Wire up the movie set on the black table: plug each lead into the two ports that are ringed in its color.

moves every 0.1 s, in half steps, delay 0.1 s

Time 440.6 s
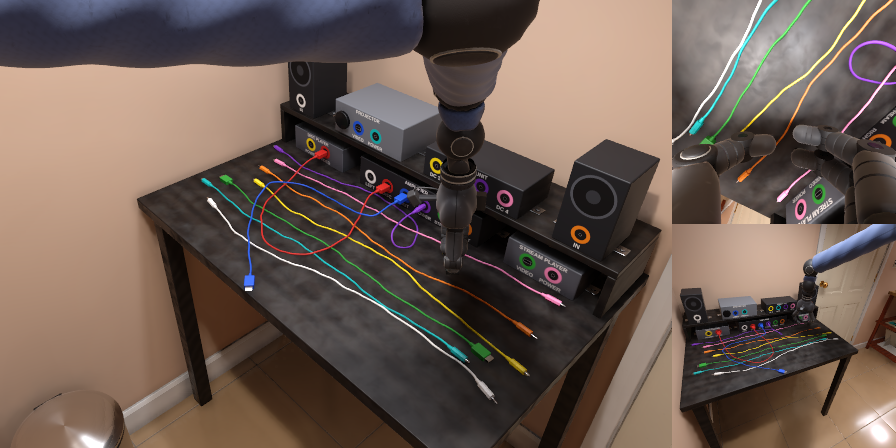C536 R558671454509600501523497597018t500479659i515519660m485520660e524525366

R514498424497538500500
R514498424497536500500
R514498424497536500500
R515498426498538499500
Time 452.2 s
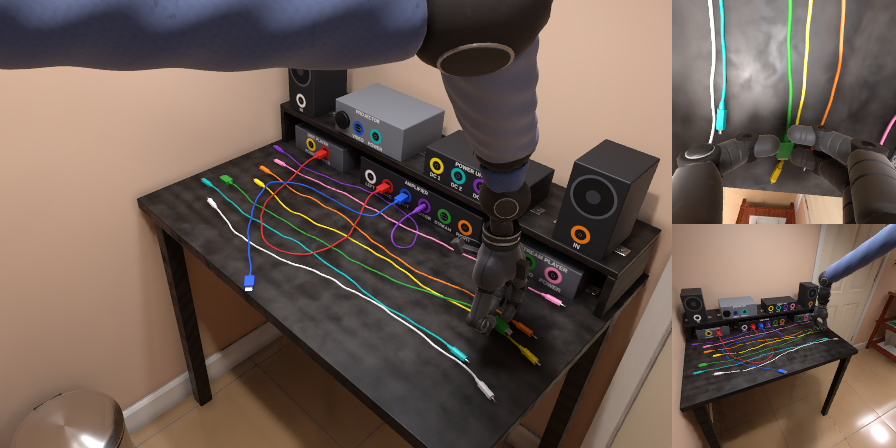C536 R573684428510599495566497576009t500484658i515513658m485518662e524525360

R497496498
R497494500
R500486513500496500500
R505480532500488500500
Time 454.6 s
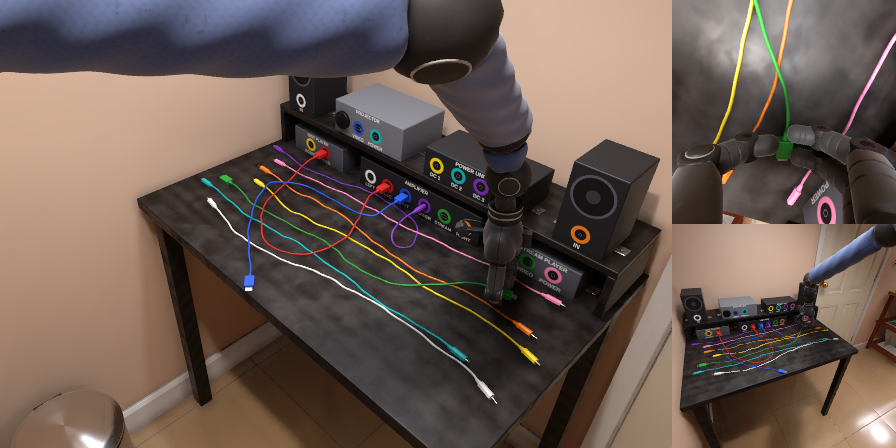C536 R582689453511599498538497592009t500484659i515513659m485518662e522535382

R498496499
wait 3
R497496498t500515491i500491495m500483491
Rt500507495i500498498m500491495
Rt500496498i500507500m500501497
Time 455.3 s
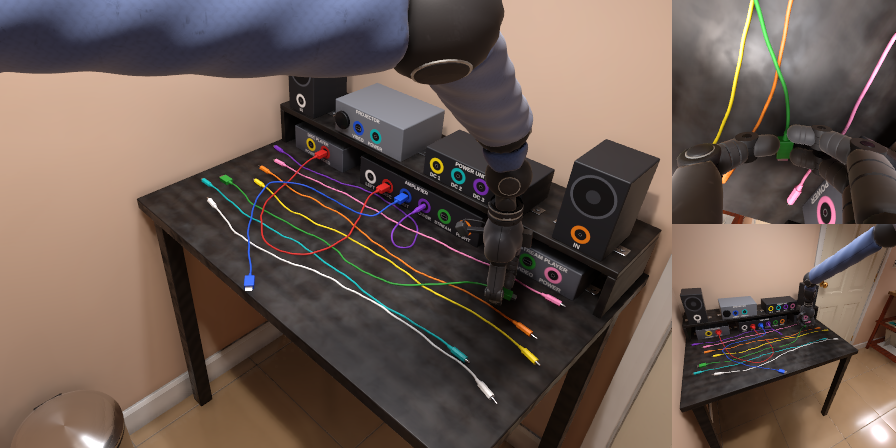C536 R582689453511599498538498592009t500484659i515513659m485518662e522535382

Rt500491500i500511501m500505498
Rt500490502i500511502m500506499
Rt500494501i500506501
Rm500502500
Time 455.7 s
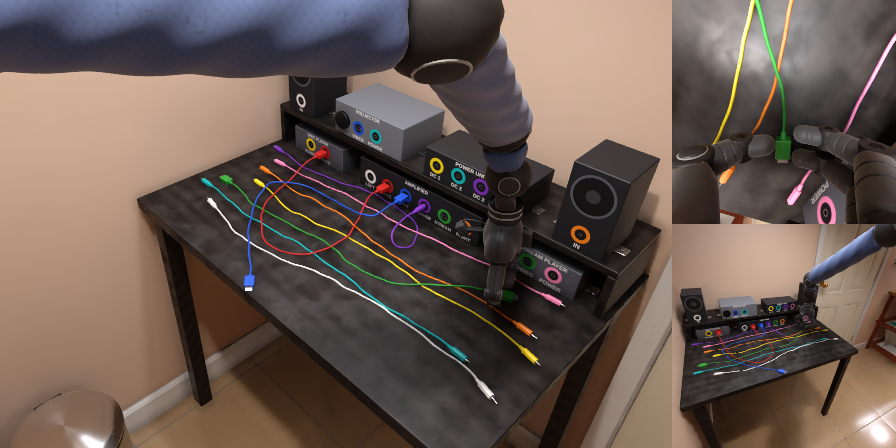C536 R582689453511599498538497592023t500476658i515522660m485522660e522535382

hold
Rt500501500
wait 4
R498496496
hold
hold
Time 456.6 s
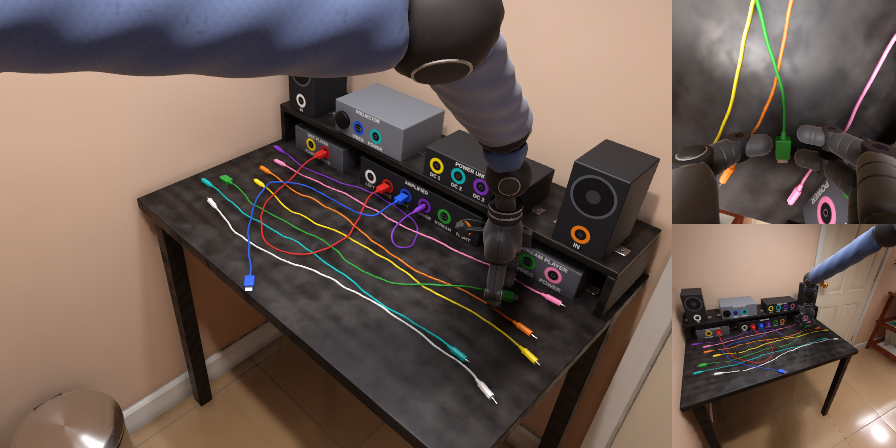C536 R582689453511599498538498592026t500475658i515524660m485524660e522535382

hold
R498502499
R497508500
R496508499
R497504498
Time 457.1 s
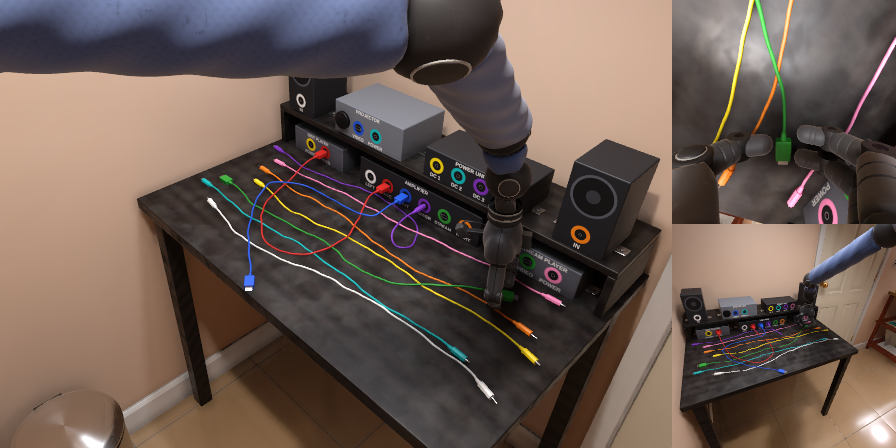C536 R582691453511599498538498592026t500475658i515524660m485524660e521536383

hold
hold
hold
hold
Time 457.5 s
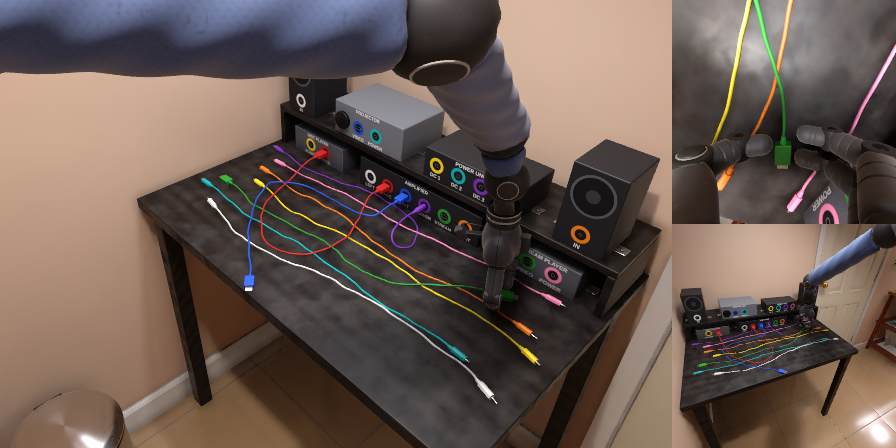C536 R581691453511599498538497592026t500475658i515524660m485524660e521536383

hold
R500498497
R501498496i500500501
R501498496
R501498496i500500501
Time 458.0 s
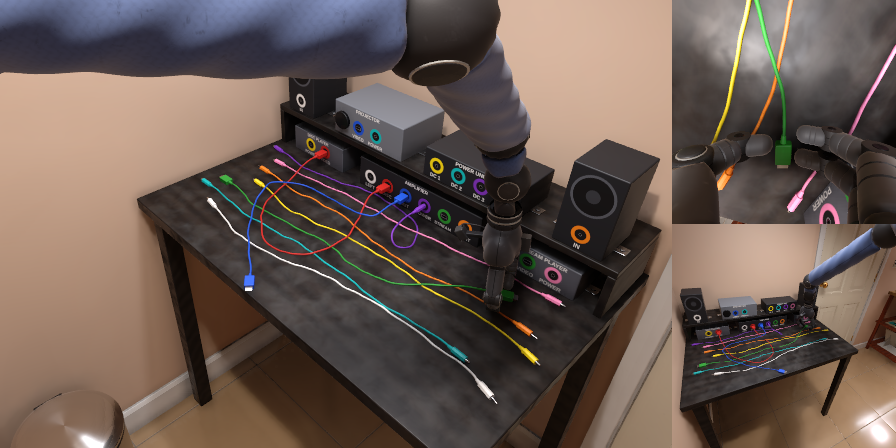C536 R582692453511599498538497592026t500475658i515524660m485524660e521536383

hold
R500498497
hold
hold
Ri500501502
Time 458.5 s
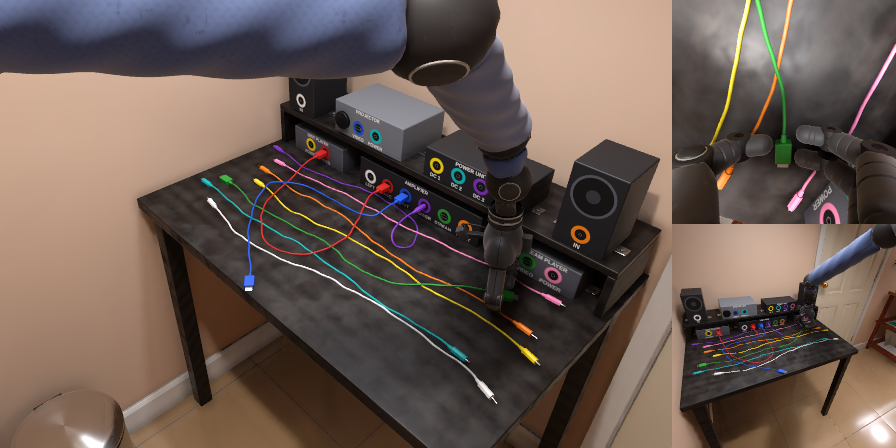C536 R582692453511599498538497592025t500475658i515523659m485524660e521536383

Rt500504500i500497501m500496500
Rt500505500i500496501m500495500
R498498496500500500500i500495500
Rt500503500i500495500m500495500
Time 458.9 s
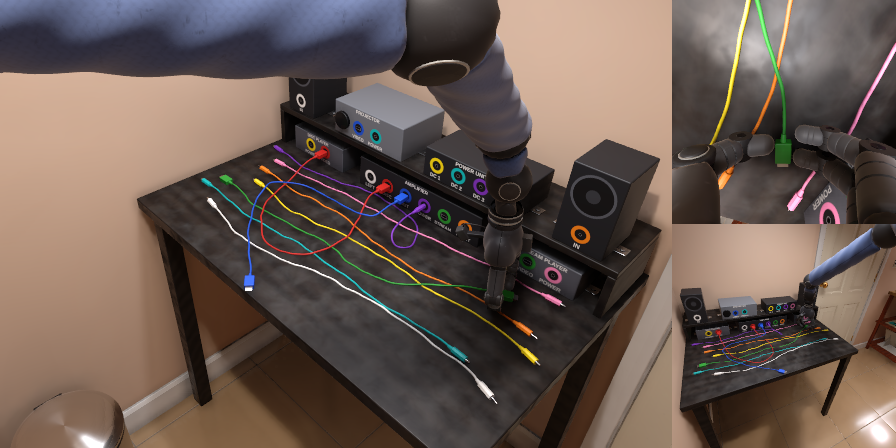C536 R582692453511599498538497592019t500479658i515520660m485520660e521536383

R498498499t500498500i500496500m500501500
Ri500496501m500501500
Ri500496501
Ri500496501
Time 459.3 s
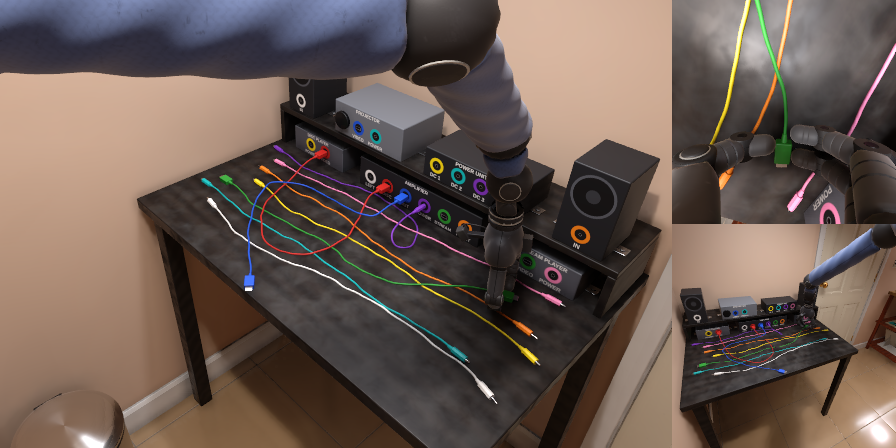C536 R582692453511599498538497592017t500478658i515516659m485520660e521536383

Ri500496500
Ri500496500
Ri500496501
Ri500496501
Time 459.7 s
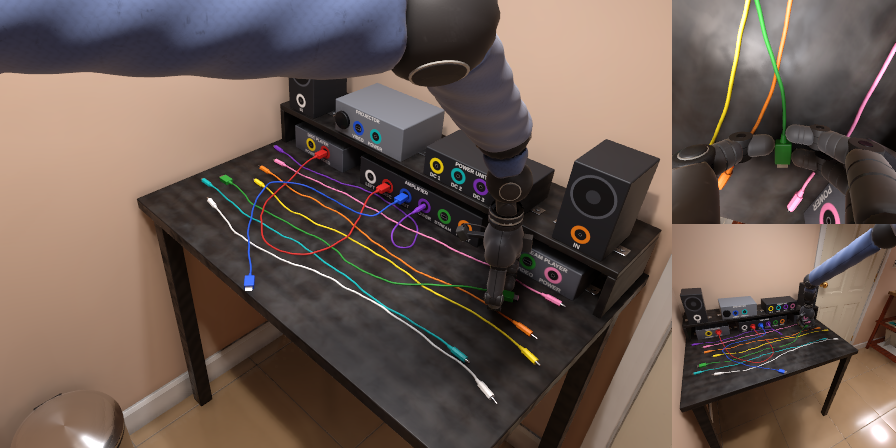C536 R582692453511599498538497592015t500478658i515510659m485520660e521536383

Ri500496501
Ri500496500
Rt500502500i500501500
Rt500508497i500496498m500494498
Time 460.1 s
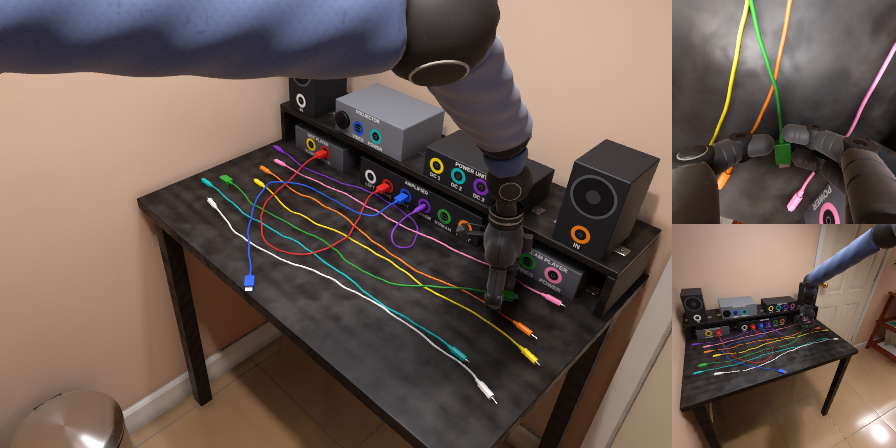C536 R582692453511599498538497592014t500477659i515507660m485520660e521536383

Rt500514493i500492495m500489495
Rt500518491i500487493m500486493
R497496498
R497490498t500514493i500490495m500489495
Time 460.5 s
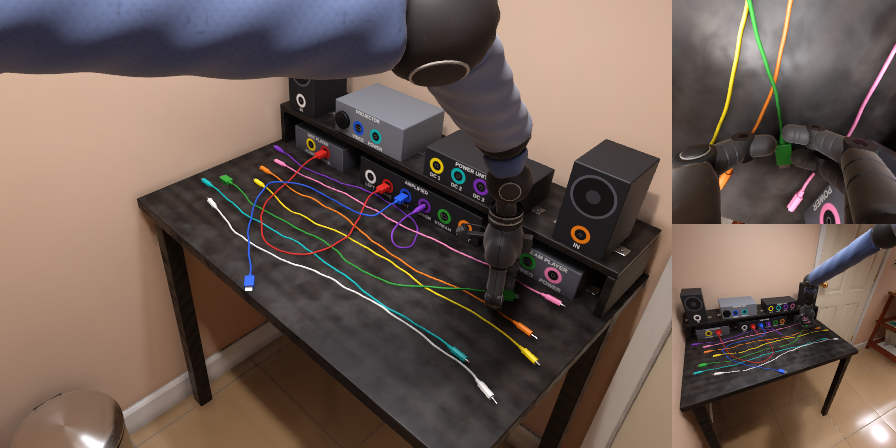C536 R582692453511599498538497592010t500480658i515507659m485519660e521536383

R498482499t500512494m500490496
R500472497i500490495
R497468498m500489495
R497470498
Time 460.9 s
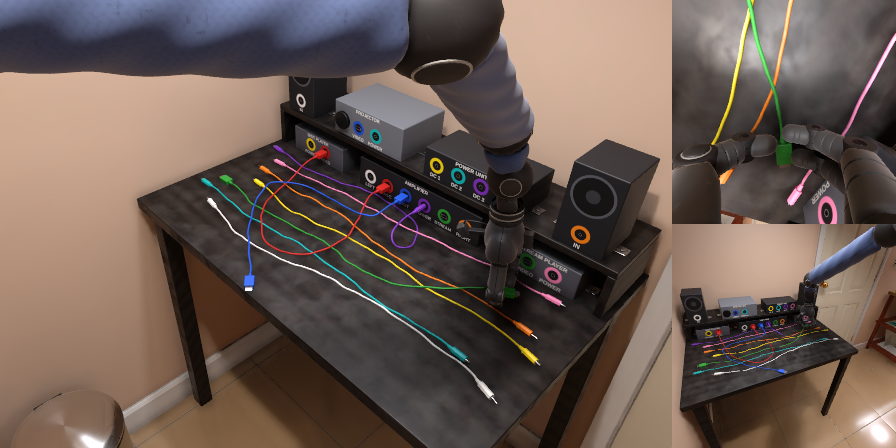C536 R582688453511599498538497592010t500481658i515507660m485519660e522534380

R497476498
R498484499
hold
hold
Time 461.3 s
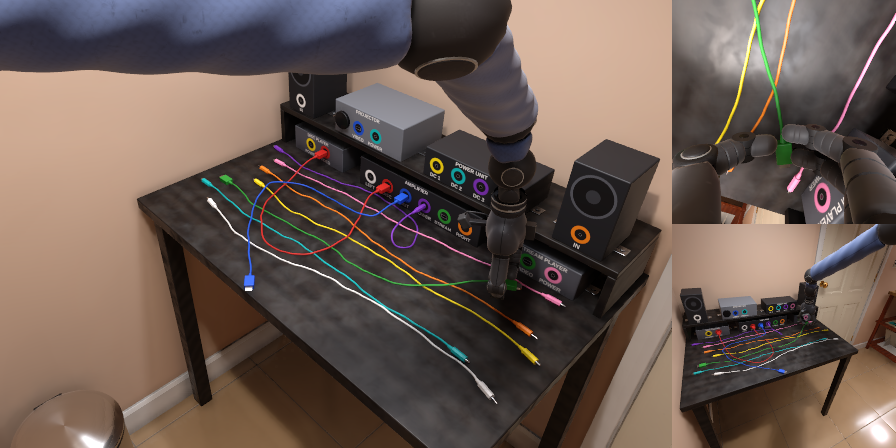C536 R582684453511599498538497592010t500481658i515507660m485519660e522533379

hold
R498496499500494500500
R500494500502486501500
R502494501503476500500
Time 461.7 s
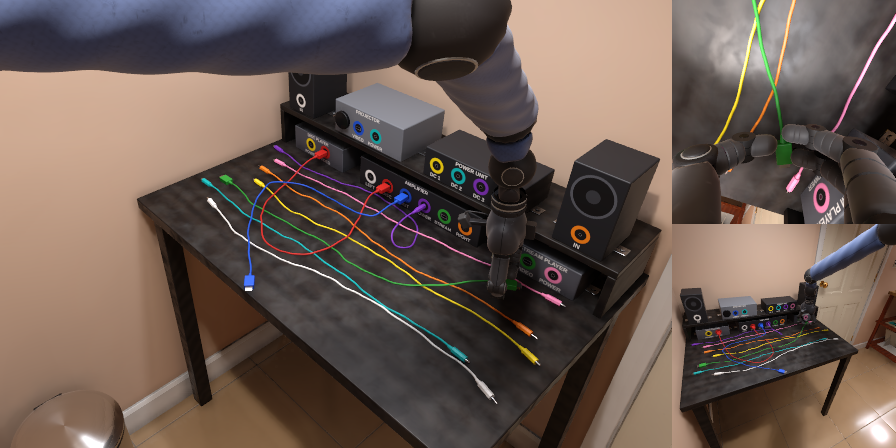C536 R582684453510599499535497594010t500481658i515507660m485519660e522533379

R504494501503468500500
R505496504503466500500
R505496504504464501500t500514493i500488494m500488495
R503494502504462501500t500516492i500487493m500486494
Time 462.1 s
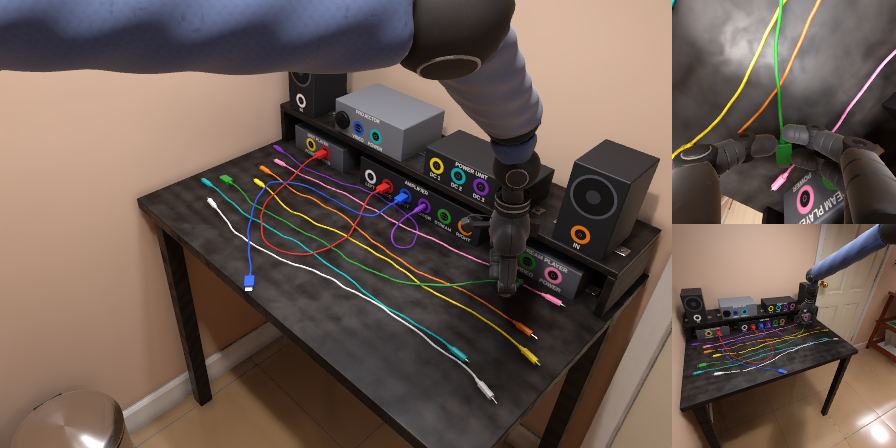C536 R583684454510599503512495599010t500481658i515507660m485519660e522532377

R504494501503464500500t500517491i500486492m500485493
R505494504502464501500t500518490
R505494504503464502500m500484492
R505494504503464502500i500485491
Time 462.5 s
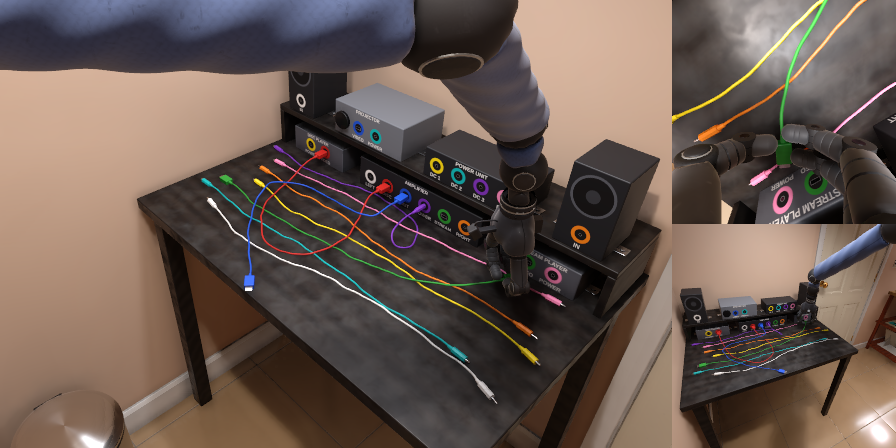C536 R585684456507599508484494598009t500481659i515507660m485519661e522532377

R505494504503462502500t500516491i500486492m500485493
R505494504502462501500t500517490
R505494504502464501500t500518489i500485491m500484492
R503496505503468502500
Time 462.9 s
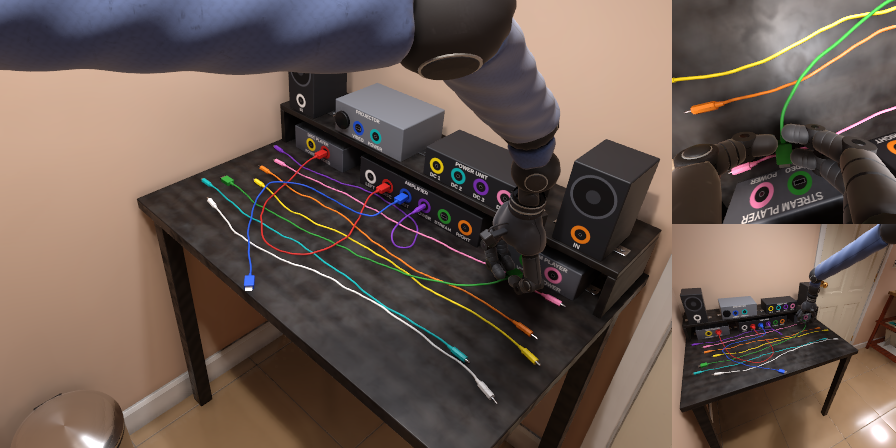C536 R586683457503599511456492590009t500481659i515506660m485519661e522533378

R505496504502472501500
R502496501502478501500t500517491i500486492m500485493
R500494500502486501500t500513493i500489494m500488495
hold
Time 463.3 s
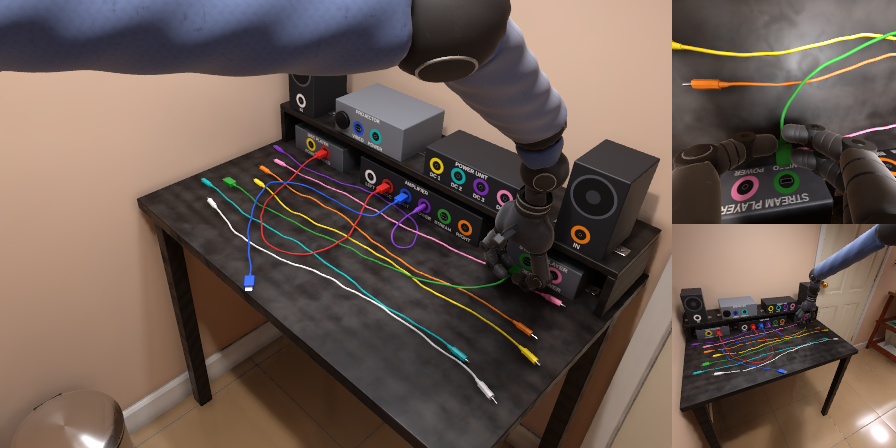C536 R587683458499599512441490580009t500481659i515506660m485519661e522534379

R497496498500498500500m500488494
hold
hold
hold
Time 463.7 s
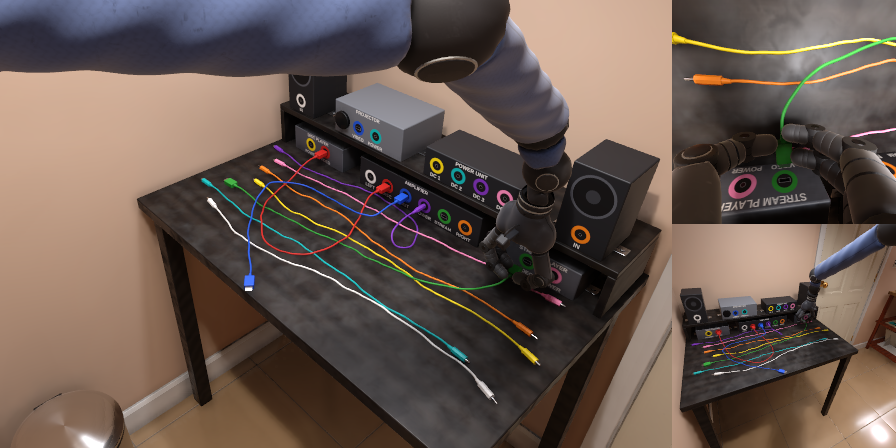C536 R587683458499599512439490578009t500481659i515506661m485519661e522534380

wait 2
R505494504501498498500
R511494509
R511496511
R511496511
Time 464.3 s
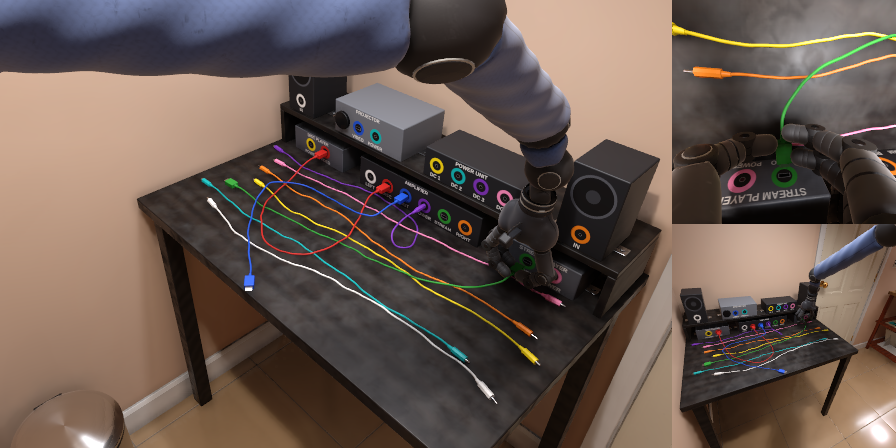C536 R589683460499599513438489578009t500481659i515506661m485519661e522535382

R510496510
R509494507500498500500
R506496505
R502500501
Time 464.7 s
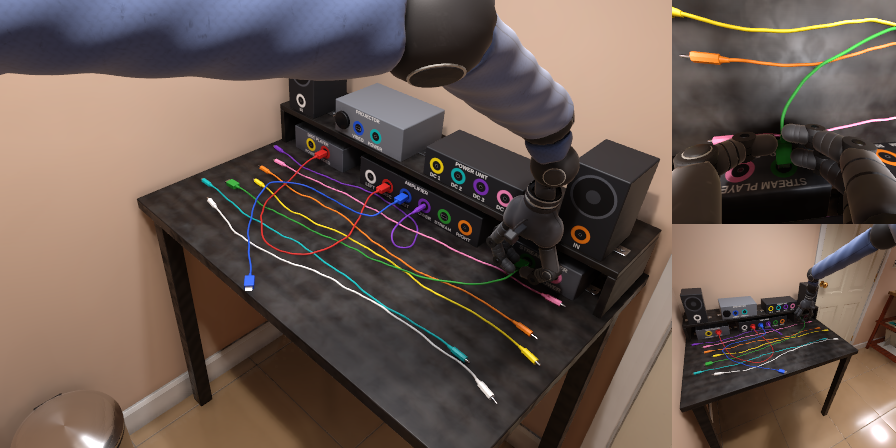C536 R592683462499599513437489577009t500481659i515506661m485519661e521538385

R500502500
R502502501t500515492i500487493m500487494
R502502501t500517490i500486491m500486493
Rt500518489i500485490m500485493
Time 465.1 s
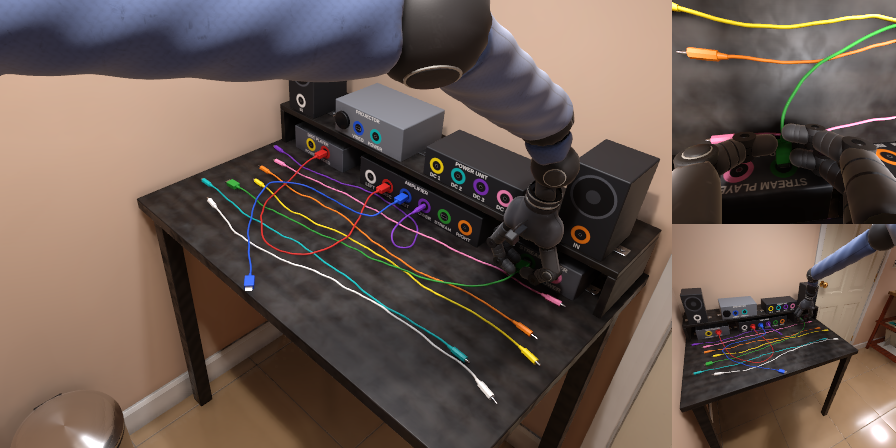C536 R592684463499599513437489577009t500481659i515507661m485518660e520539386

R502500501
R504500501
R506498502
R505496504
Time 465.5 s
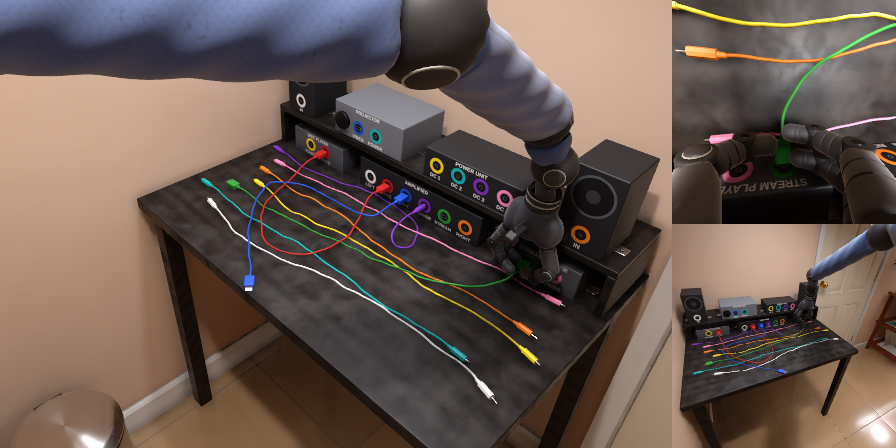C536 R592684463499599513437489577009t500481659i515507661m485518660e520539387

hold
hold
R506496502
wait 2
R506496505
R509496507
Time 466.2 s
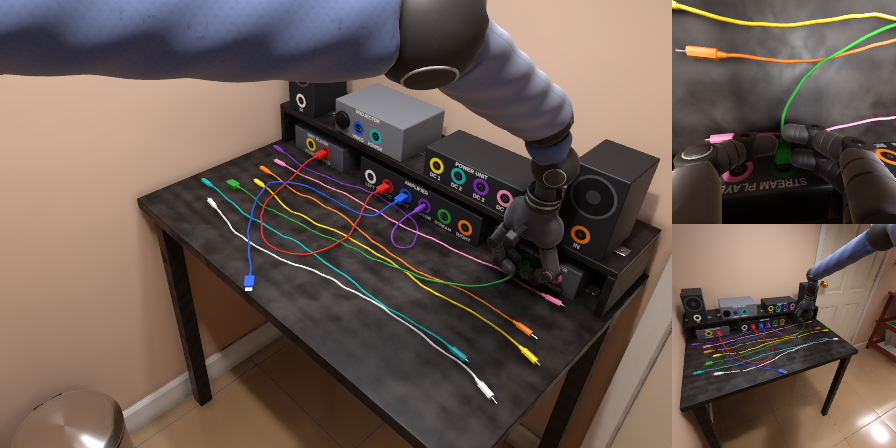C536 R592684463499599513437489577009t500481659i515507661m485518660e520539387

hold
hold
hold
R508498506t500524484i500480486m500481490
R511498509t500525483i500479485m500480489
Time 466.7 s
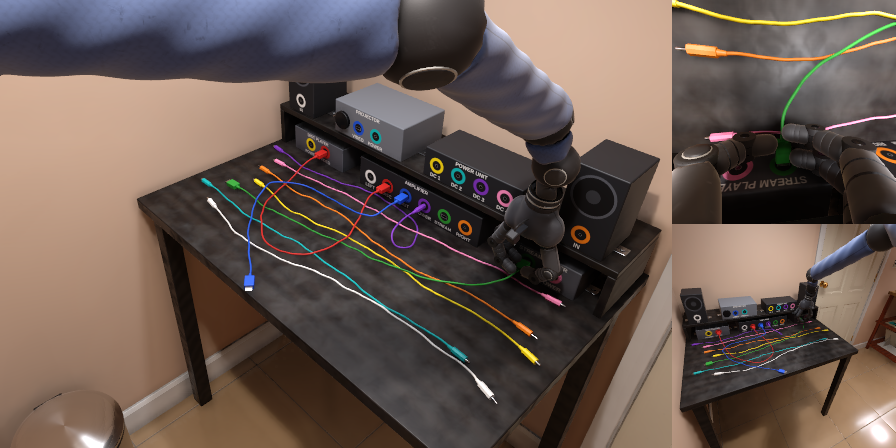C536 R593684463499599513437489577009t500481659i515507661m485518660e520540388

R513498510m500479489
R513498510t500526482i500478485
R514498511
R516498512
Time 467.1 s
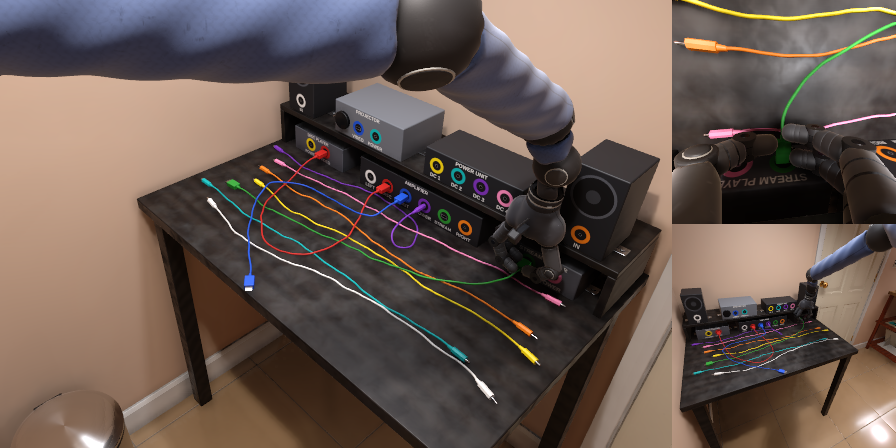C536 R593684464499599514436489576009t500481659i515507661m485518660e520540388

R516498515
hold
R514498511
R511498509
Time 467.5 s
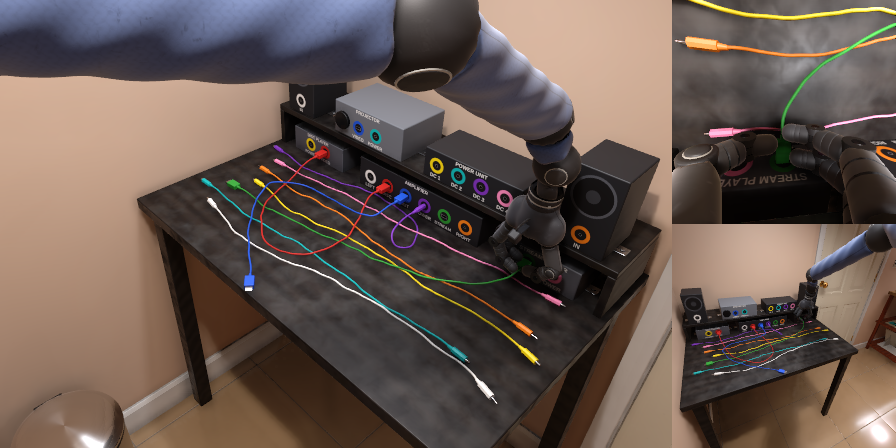C536 R593684464500599514436489576009t500481659i515507661m485518660e520541389

R508498506
R505498504
R503498502
hold
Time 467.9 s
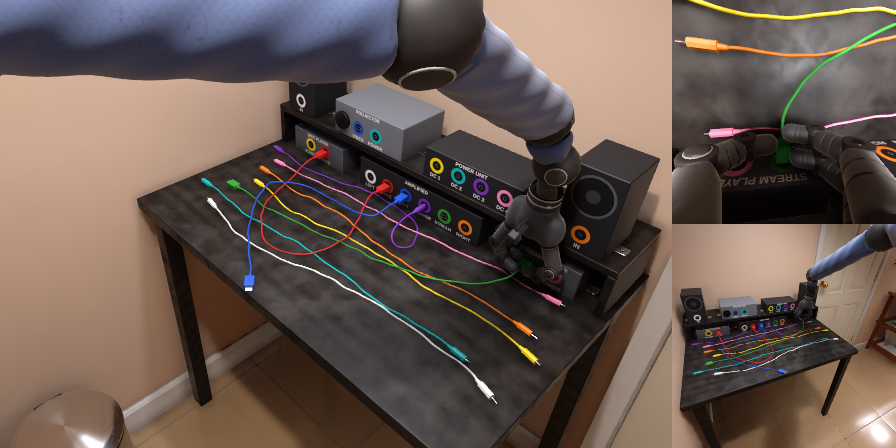C536 R593684464500599514436489576008t500481659i515507661m485518660e520540388

hold
R497494498500500500500
hold
hold
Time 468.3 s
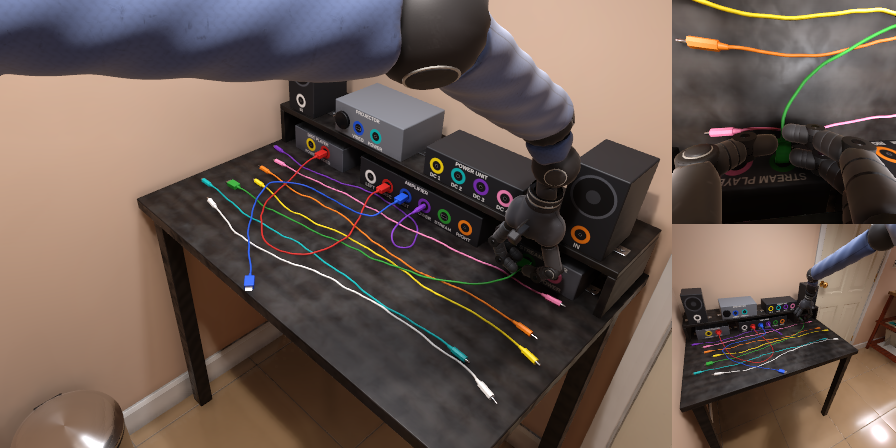C536 R593684464500599514435489575008t500481660i515507661m485517660e521539386

hold
R497494498501500498500
hold
hold
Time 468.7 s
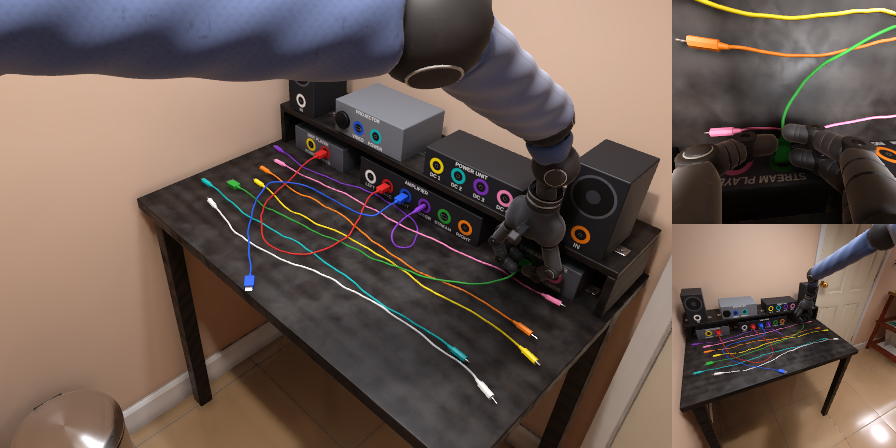C536 R593683464501599515434489575008t500481660i515507662m485517660e521538385

hold
R497494498500500500500
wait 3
Rt500526482m500479488
Rt500520487i500485489m500484491
Rt500506495i500501495m500496496
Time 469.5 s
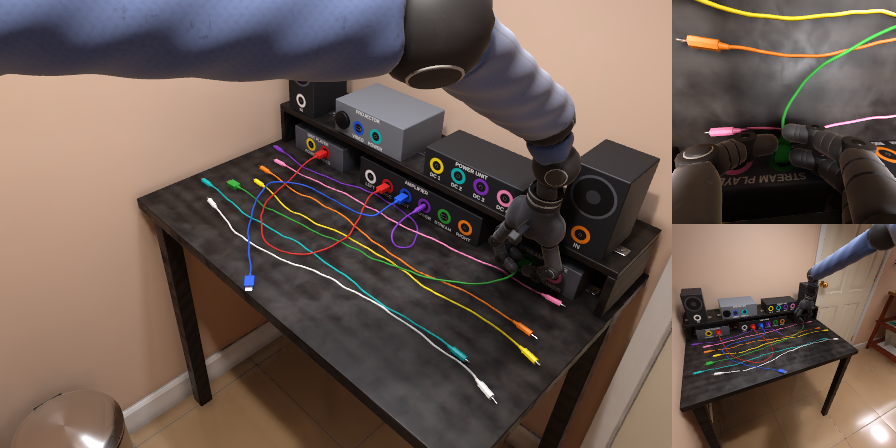C536 R593683464500599515434489575008t500482660i515507662m485517660e521538385

Rt500495500i500514498m500505499
Rt500493501i500516499m500507500
Rt500492501i500515501m500507501
Rt500496499i500507501m500504501
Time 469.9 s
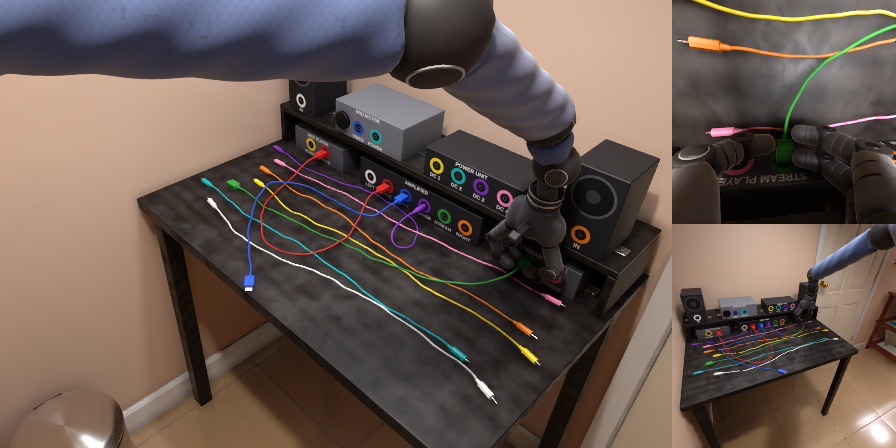C536 R593683463500599515435489575025t500475660i515522660m485523660e521538385

Ri500502500m500501500
Rt500501499i500499500m500499500
R497484495498506503500
R495468491496508505500
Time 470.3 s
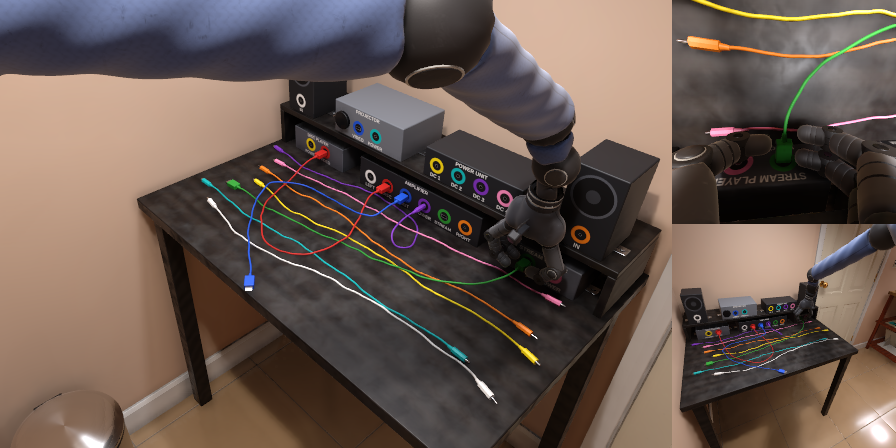C536 R593683463500599514435489575027t500475658i515524660m485524660e521538385

R494454469497502500500
R495448445499496494500
R514456427499492489500
R535472426498488486500
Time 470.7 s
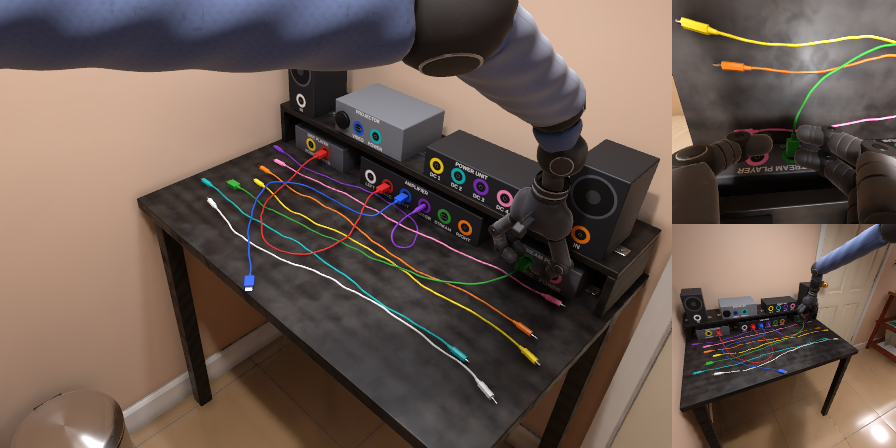C536 R594673453504599513434493575026t500475658i515523660m485523660e523529373

R551494446497490488500
R553510468497492490500
R534520486499494494500
R513520493
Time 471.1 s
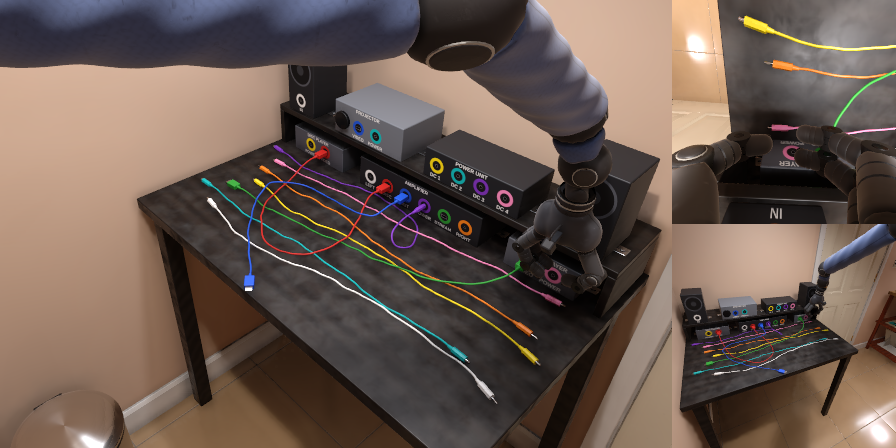C536 R604674445510599512429499571026t500475658i515523660m485523660e523528372

R501510496500500497500
hold
hold
hold
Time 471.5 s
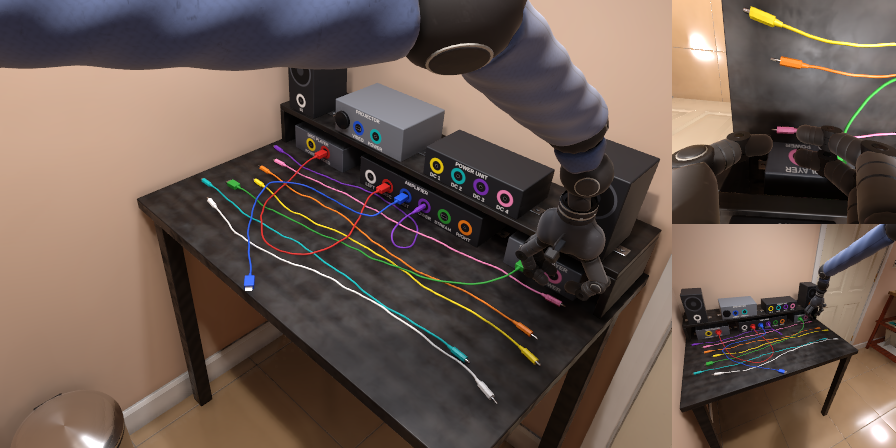C536 R605677445511599512429500570026t500475658i515523660m485523660e523529373

hold
hold
R498496499
Rm500489504
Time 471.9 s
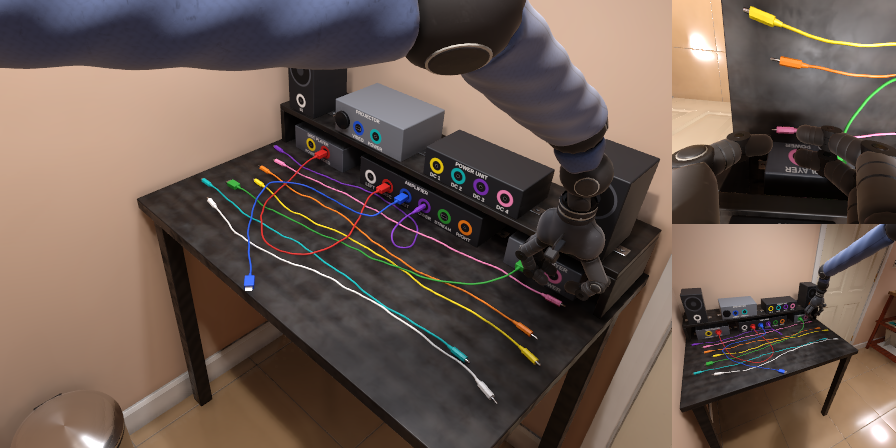C536 R605677445511599511429500570026t500475658i515523660m485523660e523530373

hold
Rm500488503
Rm500492504
Rm500497505
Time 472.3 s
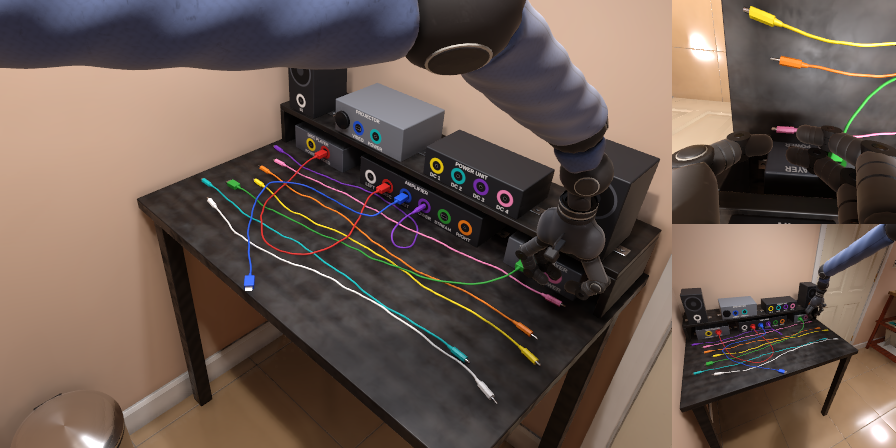C536 R605677445511599511429500570019t500475659i515523660m485511665e523530373

Rm500501505
Rm500505506
Rm500506506
Rm500506506
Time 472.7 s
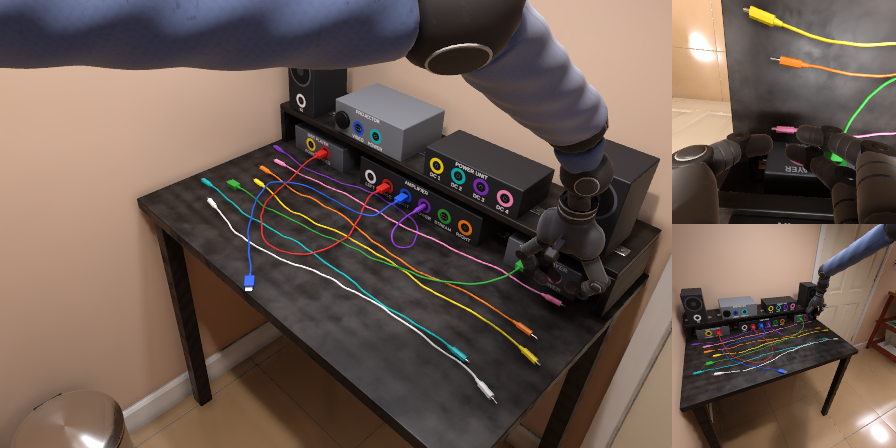C536 R605677445511599511429500570021t500475659i515523660m485514672e523530373

Rm500505505
hold
hold
R510510500501498498500
R522524502502496497500
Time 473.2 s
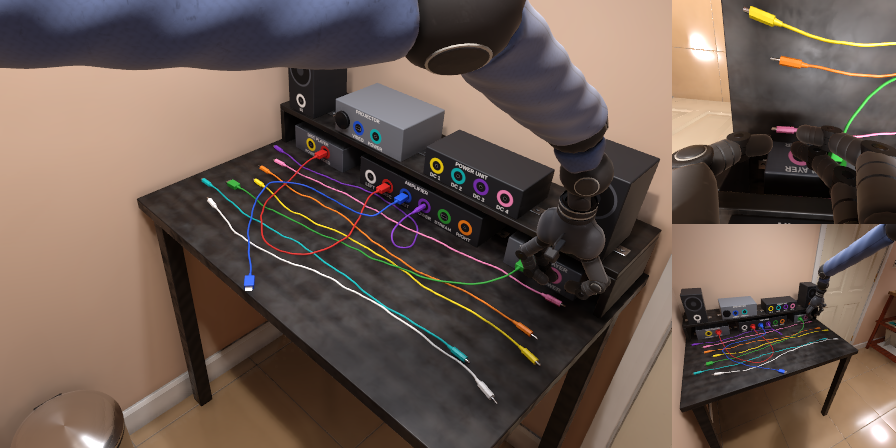C536 R606677445511599512429500570024t500475658i515523660m485520678e523530375

R520532503501494498500
R514532501501496498500
R504528501
R500518497
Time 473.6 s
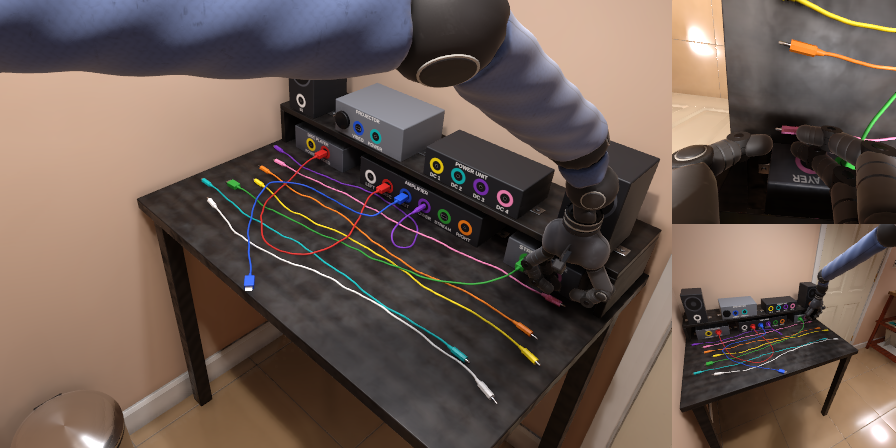C536 R610684446511599513427499568024t500475658i515523660m485520678e522536380

R490506490
R482498481
R480494477
R481496480
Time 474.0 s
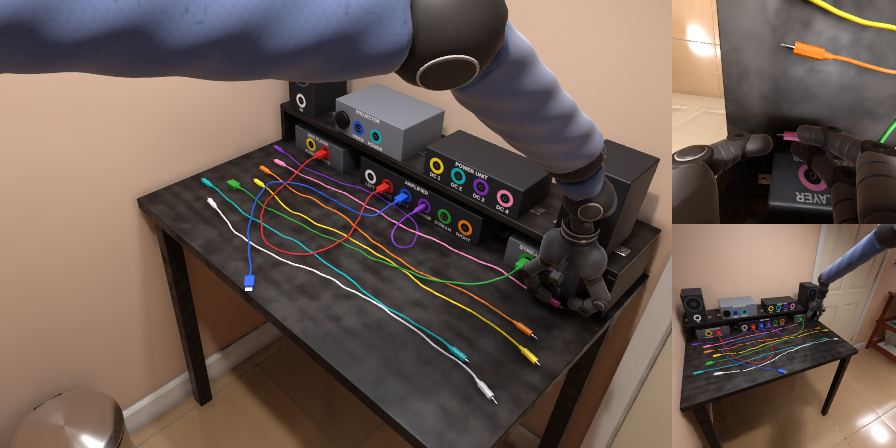C536 R608687444512598513427500568024t500475658i515523660m485520678e522534378

R481496480
R479498481
R481496479
R481496479m500501500
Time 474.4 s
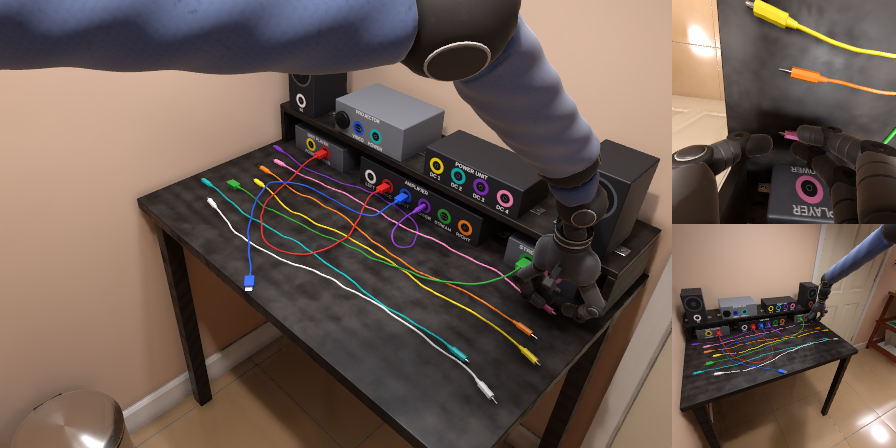C536 R604687440512598513427500568024t500475658i515523660m485520678e523530373

R481496479
R482496478
R482496478
R481496479
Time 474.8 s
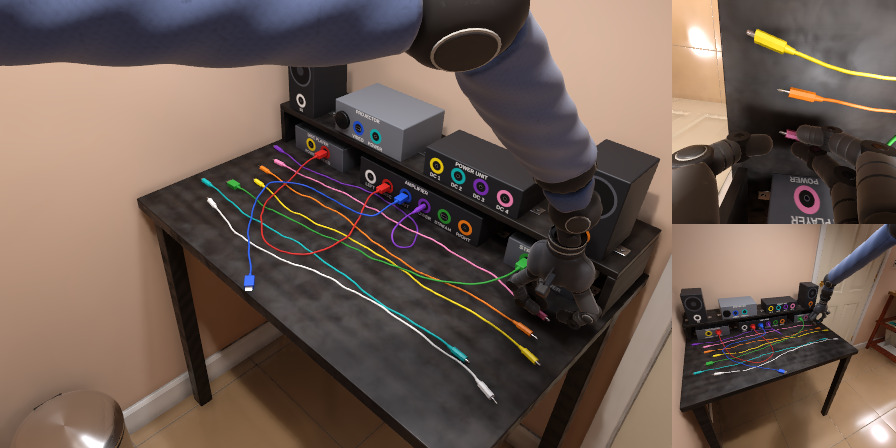C536 R600687435512598513427500568024t500475658i515523660m485521678e523527370

R487496487
hold
hold
hold
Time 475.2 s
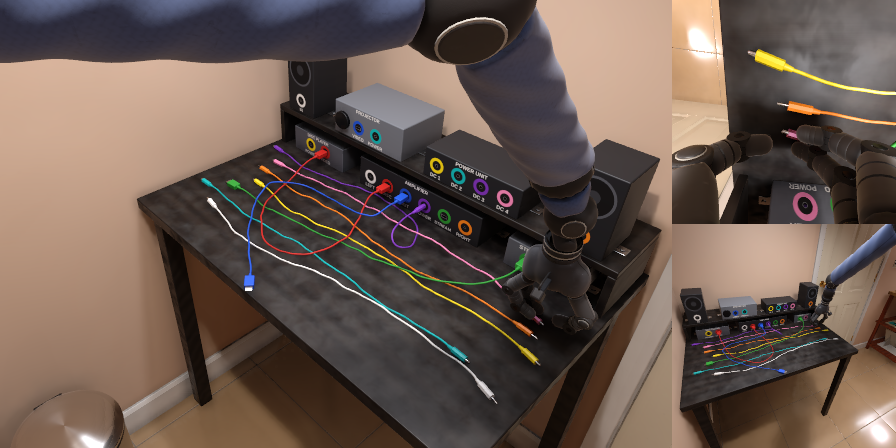C536 R598687433512598513427500568024t500475658i515523660m485521678e523525368

hold
R497474498t500504500i500496500m500517487
R497454498500504500500m500514482e501496488
R495448496500516500500m500510485e501494483
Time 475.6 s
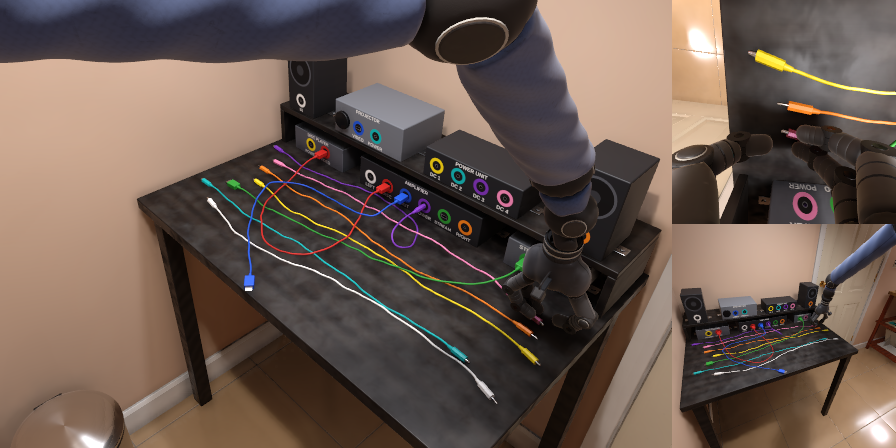C536 R599684433512598513427500568025t500477658i515522660m485527671e524523365

R494454498500528500500m500498493
R494468495499534502500m500492498
R492484497500536503500t500498500m500491499
R494492498499538502500t500504497i500495498m500497498
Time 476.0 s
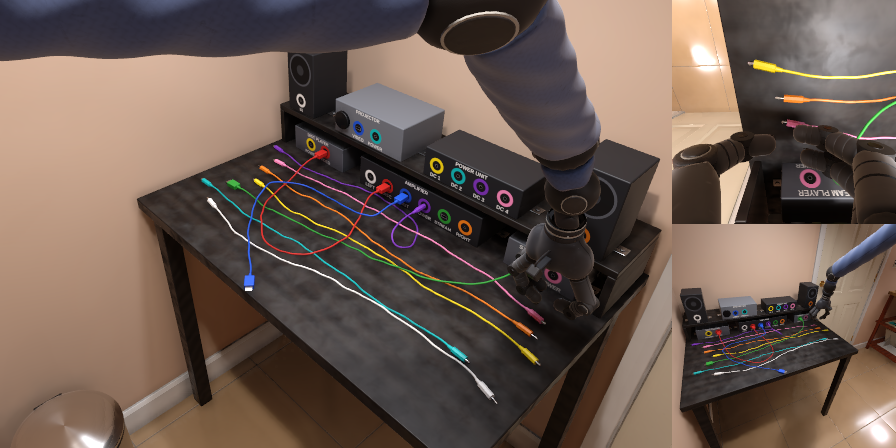C536 R597676433514599510443500582022t500479658i515520660m485527660e524521361

R494492498499538502500t500501500i500500501m500497500
R492494497500536500500t500500501i500501501m500496501
R492494494500536500500i500502501m500496501
R494494495499538502500t500501499i500499499m500499499
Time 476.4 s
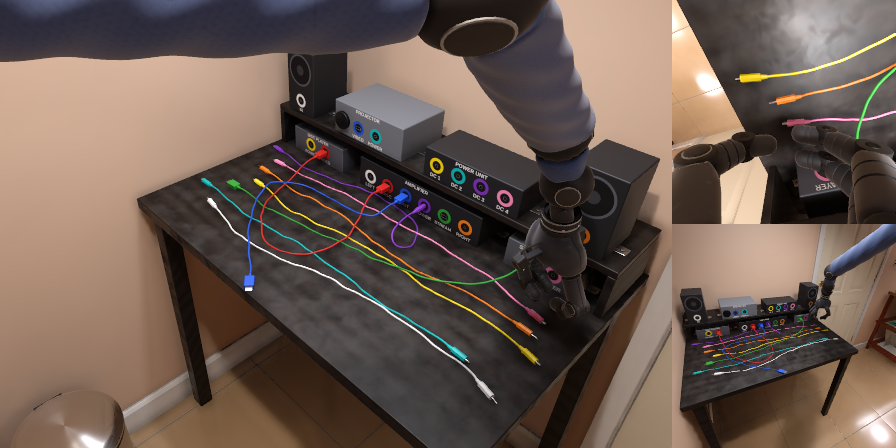C536 R597676432515599505469500595018t500480658i515519660m485523660e524521362

R494494498499538502500t500499500i500501500m500498500
R496496499500536500500t500499500i500501500
R497498500502536501500
R499498502500536503500
